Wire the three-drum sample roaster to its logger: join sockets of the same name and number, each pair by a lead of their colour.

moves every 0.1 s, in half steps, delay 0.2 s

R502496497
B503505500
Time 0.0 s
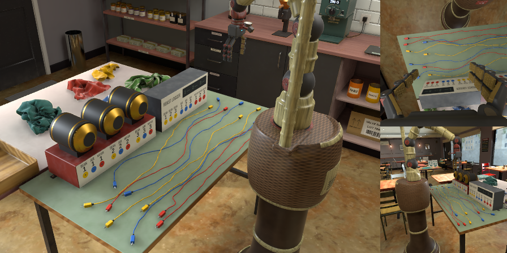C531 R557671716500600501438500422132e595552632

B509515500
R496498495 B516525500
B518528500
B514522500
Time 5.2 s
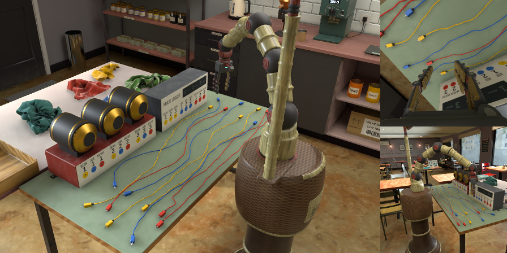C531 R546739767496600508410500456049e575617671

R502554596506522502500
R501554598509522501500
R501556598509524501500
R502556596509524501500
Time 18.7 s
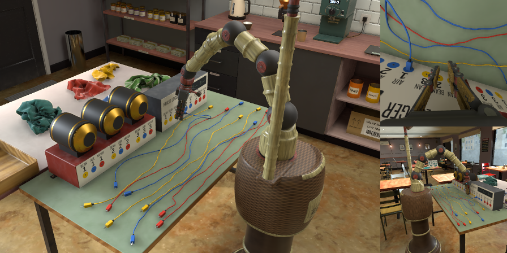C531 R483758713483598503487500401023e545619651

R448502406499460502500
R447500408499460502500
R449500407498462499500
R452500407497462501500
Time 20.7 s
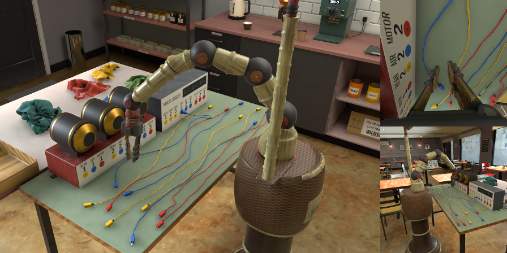C531 R425762613496598483597500477023e511632610

R458514420499462502500
R465522430499462502500
R476526450499468502500
R485524468499474502500
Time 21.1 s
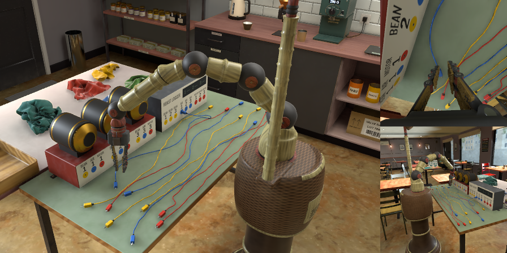C531 R416765598501598482600499501023e503641602

R496518488499484502500
R502510497
hold
hold
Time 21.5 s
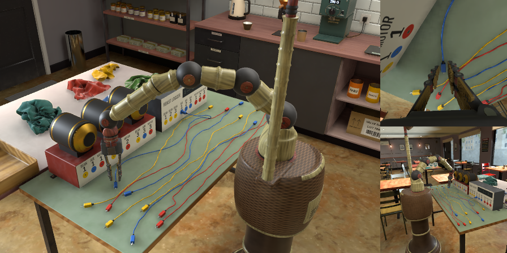C531 R412770592504598483598500518023e500647600

hold
hold
hold
hold
R503496502
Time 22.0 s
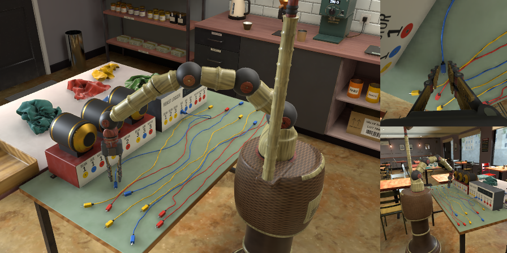C531 R413771592503598482598500518023e500647600

R505496503
hold
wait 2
R503500499
R503506499500498500500
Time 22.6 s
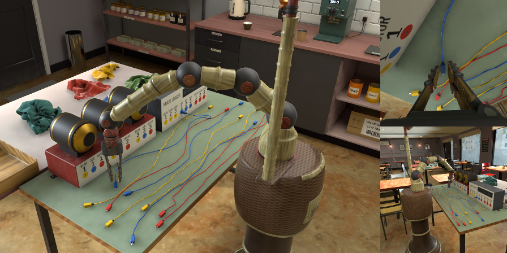C531 R413771593503598482598500518023e500646600

R502516501
R502520501500498500500
R502516501500498500500
R502506501499498502500
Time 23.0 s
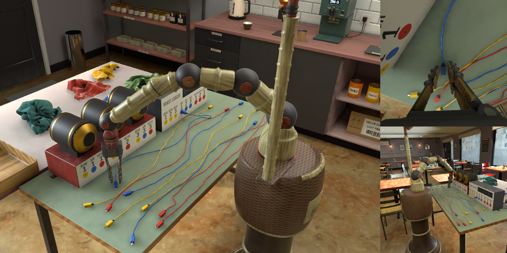C531 R413775593504598482598499519023e499649600

R502500501
R504498501
hold
hold
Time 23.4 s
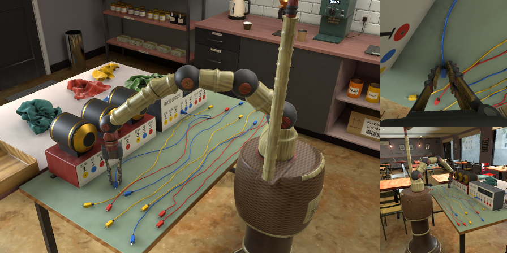C531 R412776593503598482598500520023e498650600

R503498499
hold
hold
R503498499500500500476
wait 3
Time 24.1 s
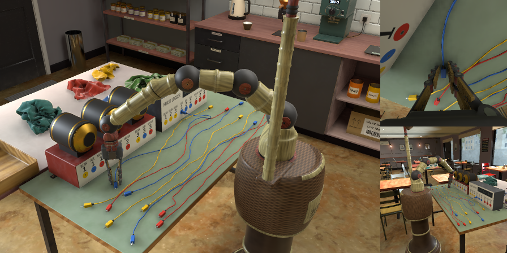C531 R412776593504598482598500519023e498651600

hold
hold
hold
hold
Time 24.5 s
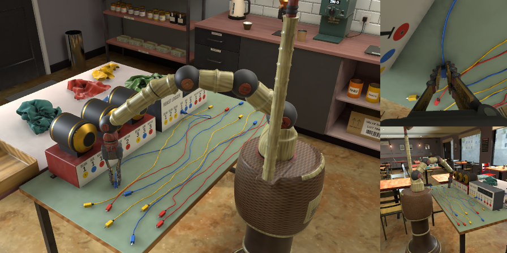C531 R412776593504598482598500520014e498651600

hold
hold
hold
hold
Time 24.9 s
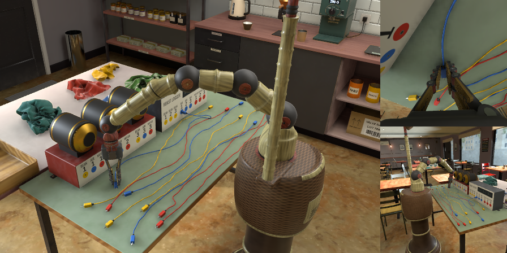C531 R412776593504598482598500520013e498651600

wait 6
R503478502
R502460501500502500500
R500442500500510500500
R501440498500522500500
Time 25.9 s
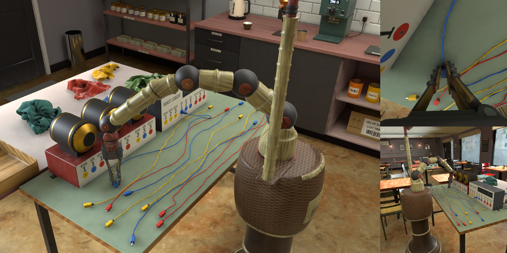C531 R412773593503598482598500519013e499648600

R500454500500532500500
R500474500500536500500
R497488501500538500500
R496490499500540500500
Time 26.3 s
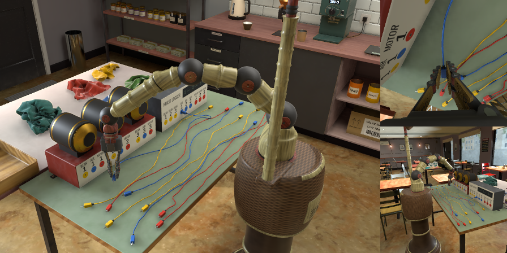C531 R412764593500598482600500499013e502642600

R496490499500540500500
R497490498500538500500
R498490499500538500500
R497492501502540501500
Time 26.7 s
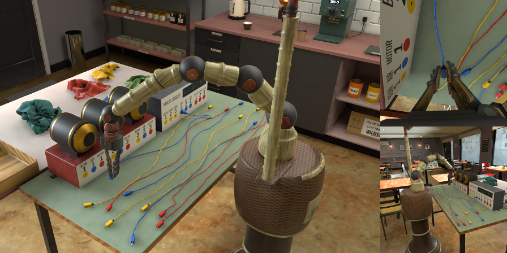C531 R410763592495598482596500470013e503639600

R497490501502540501500
R496490499500538500500
R496490499500538500500
R497492501500540500500
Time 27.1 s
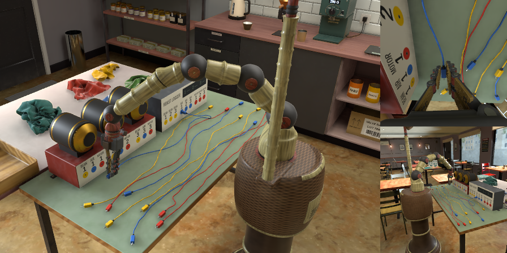C531 R409762592490598485583500445013e505637599

R498492499500540500500
R498490499500540500500
R497490501500540500500
R496490499502538501500
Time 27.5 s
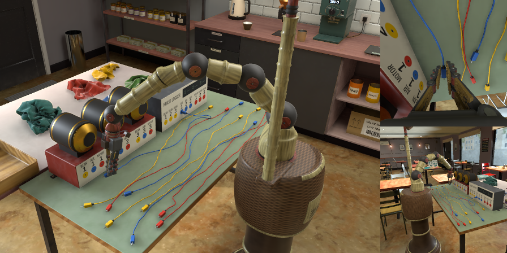C531 R408761592486598488564500423013e506636597

R497492501500538500500
R498490499500540500500
R497490501500540500500
R496490499502540501500
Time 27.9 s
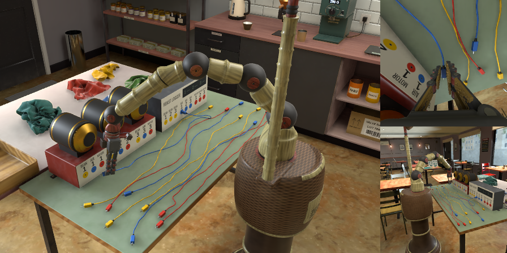C531 R406760592484598492539500408013e506635596

R496490499502538501500
R497490501500538500500
R497490501500540500500
R497492501500540500500
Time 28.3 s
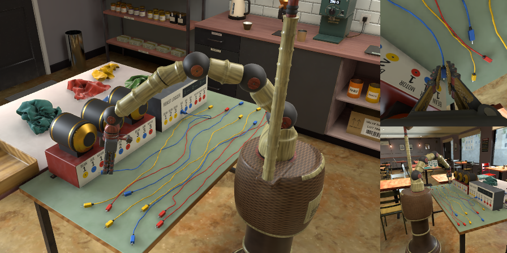C531 R405759592482598497516500401013e506634594

R497490498502540501500
R498490499500540500500
R497492501500540500500
R496496502500538500500
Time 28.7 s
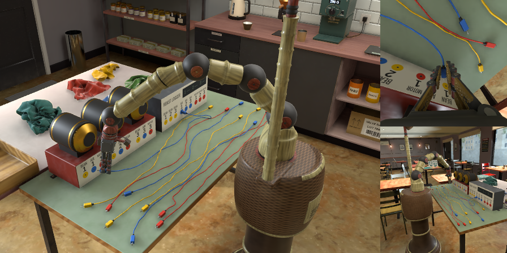C531 R404758592482598503483500401013e506635592

R491506506500538500500
R487514508502538501500
R485522511502534501500
R484522509501528503500
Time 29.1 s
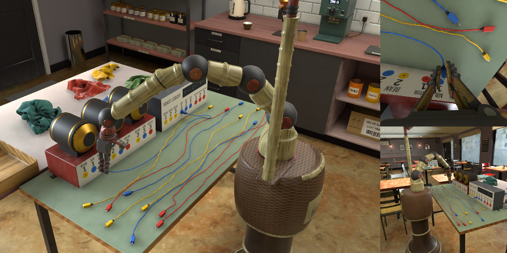C531 R401759593484598508456500410013e503638591

R490518508499516502500
R497510505
hold
hold
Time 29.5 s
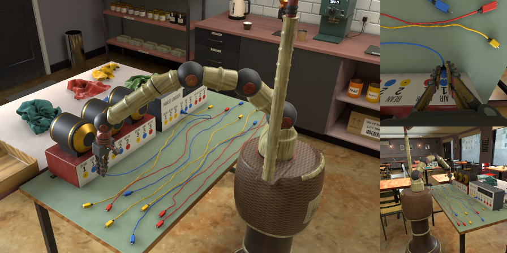C531 R398764594485598510445500417013e500643591

hold
hold
R499498502500502500500
R495498504
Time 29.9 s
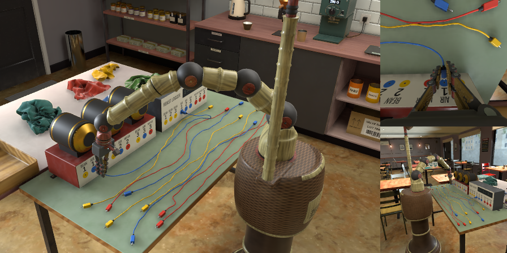C531 R398764595485598510445500416013e500644591

R493498507
R494498508
R494494508
R493492507501500503500
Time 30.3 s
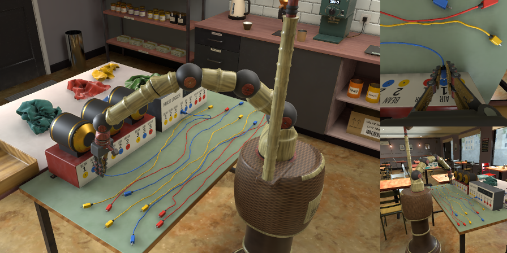C531 R396765596485598510444500417013e499645591

R492492509
R493494507503500502500
R490494508502500504500
R489492509
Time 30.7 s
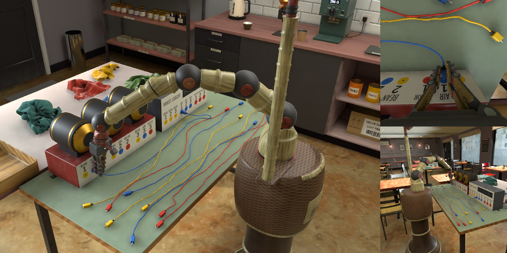C531 R395764597485598510444500417013e498647592

R485492511
R485490511502500504500
R483490515
R480492515
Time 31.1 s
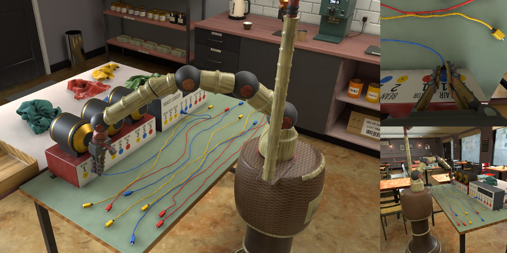C531 R394764598485598511444500417013e497648592

R476490517503500507500
R477490516
R477488516503500509500
hold
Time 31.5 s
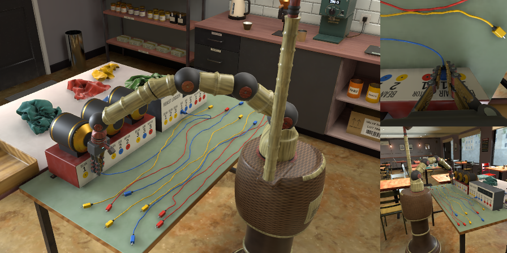C531 R393764598485598511445501417013e496650593

hold
R489492509501500506510
R499494502499500502500
R502496501
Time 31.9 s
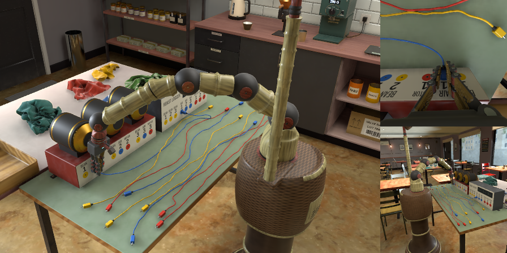C531 R393764598485598510445501417013e496650593

R502496501501502503500
hold
R503496502
hold
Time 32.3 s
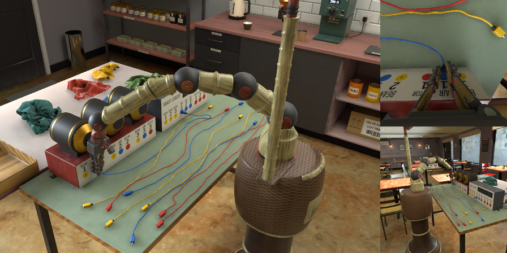C531 R392765599485598510444500417024e497650593

hold
hold
hold
hold
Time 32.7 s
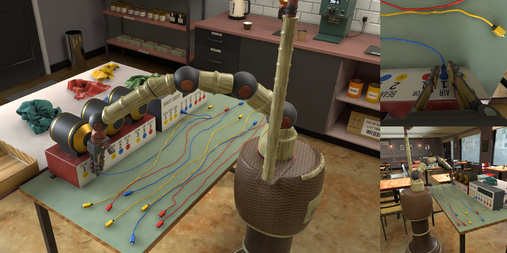C531 R392764598485598510444500417023e497648593

R509486497
R517472490500498500500
R523460477500488500500
R524462468500480500500
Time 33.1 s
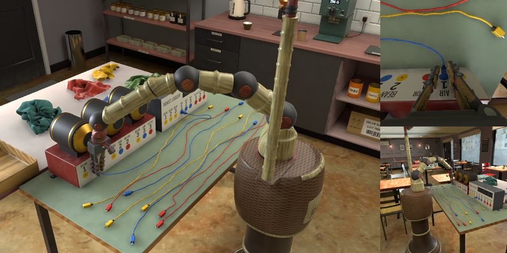C531 R393762597485598510445500417023e499646592

R516476455500472500500
R503494446500466500500
R497504440498464499500
R495508441498464499500
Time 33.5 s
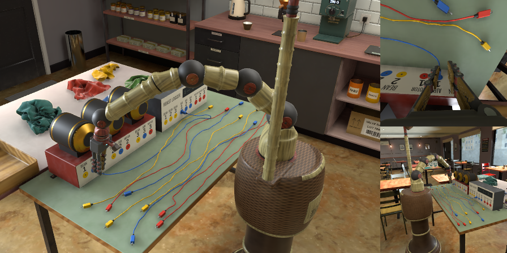C531 R396758589483598507461500408023e501641589

R496504439500462500500
R497504440500462500500
R497504440499464502500
R497506440499464502500
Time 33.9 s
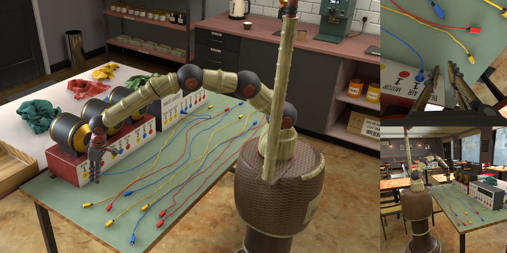C531 R394760576482598503488501401023e500644584

R496508439500464500500
R496510439498464499500
R497518444497464501500
R499526456499464502500
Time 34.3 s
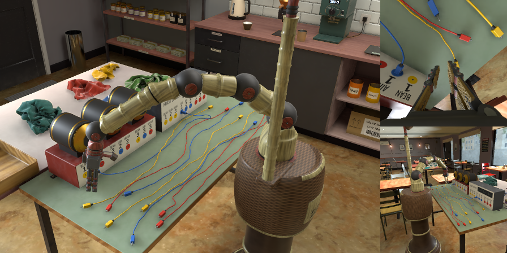C531 R392762563482598498514500401023e499648579

R503530468499468502500
R502528479500476500500
R501518491499486502500
R503510499
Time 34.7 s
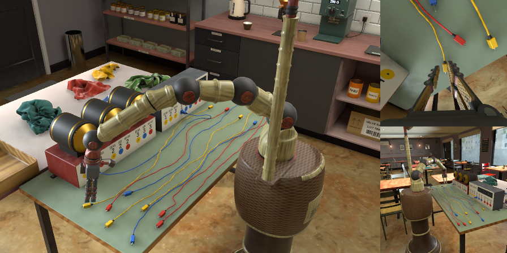C531 R391770555483598494537500407023e497654576

R503500502
R504496501500500500500
hold
hold
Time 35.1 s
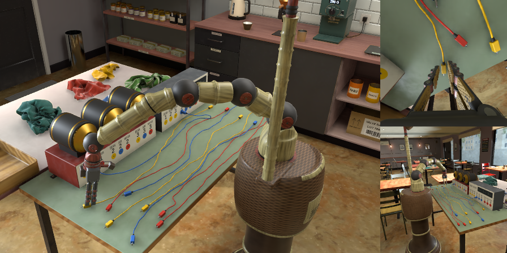C531 R391771555483598493538500407023e496655576

R503500502
R503506502
R504514501
R504518501
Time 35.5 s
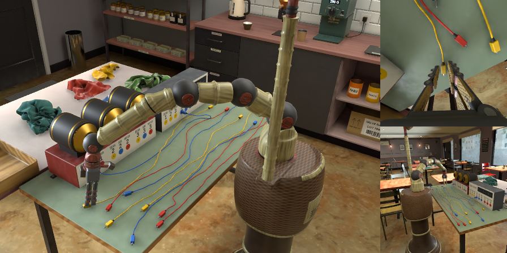C531 R391772555483598493538500408023e496656576

R504516501
R504508501
R503500499
hold
